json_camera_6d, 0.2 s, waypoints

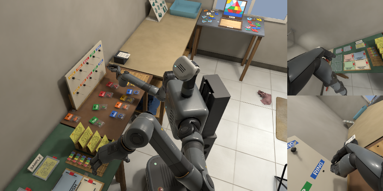R -300 -250 1876, -91 -30 29, 42 -65 64, 7, tips 16 35 123, 25 58 125, 6 58 125, -13 53 121. L -120 248 795, -1 70 71, 99 -9 11, 96, tips 17 13 122, 29 -106 123, 6 -107 125, -18 -107 121. Base. Camera 2098, 1 -70 -71
{"right": {"position": [-0.300, -0.250, 1.876], "rotation": [0.004, -0.697, -0.717, 0.417, -0.650, 0.635], "gripper": 0.007, "thumb": [0.016, 0.035, 0.123], "index": [0.025, 0.058, 0.125], "middle": [0.006, 0.058, 0.125], "ring": [-0.013, 0.053, 0.121]}, "left": {"position": [-0.120, 0.248, 0.795], "rotation": [-0.147, -0.709, 0.690, 0.989, -0.095, 0.113], "gripper": 0.096, "thumb": [0.017, 0.013, 0.122], "index": [0.029, -0.106, 0.123], "middle": [0.006, -0.107, 0.125], "ring": [-0.018, -0.107, 0.121]}, "base": [0.000, 0.000, 0.000]}

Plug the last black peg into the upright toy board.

{"right": {"position": [-0.327, -0.259, 1.880], "rotation": [0.015, -0.697, -0.717, 0.411, -0.650, 0.639], "gripper": 0.000, "thumb": [0.018, 0.046, 0.120], "index": [0.023, 0.050, 0.122], "middle": [0.006, 0.055, 0.123], "ring": [-0.013, 0.053, 0.121]}, "left": {"position": [-0.120, 0.248, 0.795], "rotation": [-0.147, -0.709, 0.690, 0.989, -0.095, 0.113], "gripper": 0.096, "thumb": [0.017, 0.013, 0.122], "index": [0.029, -0.106, 0.123], "middle": [0.006, -0.107, 0.125], "ring": [-0.018, -0.107, 0.121]}, "base": [0.000, 0.000, 0.000]}
